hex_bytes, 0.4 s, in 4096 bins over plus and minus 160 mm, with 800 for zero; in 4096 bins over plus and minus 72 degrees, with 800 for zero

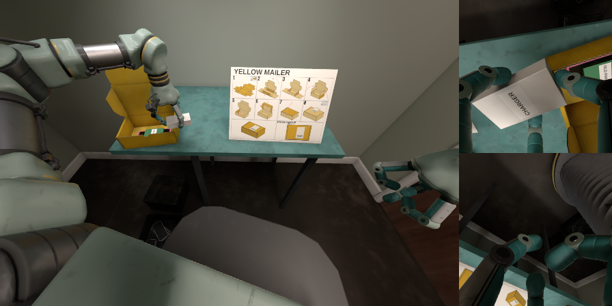R 363 328 151, -13 99 6, -97 -11 -23, 9, tips 0 0 147, 16 10 109, -16 10 108. L -218 368 487, 0 100 0, -94 0 -34, 54, tips 0 32 146, 32 -20 146, -31 -18 146. Base. Head 17 49. Camera 503, 0 75 66, 100 0 0

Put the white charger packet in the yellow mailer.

8007FF800800800800EEA80080080080080080080080080068FBA38777FC8008CDB89800800800800800800800800800800800800800800
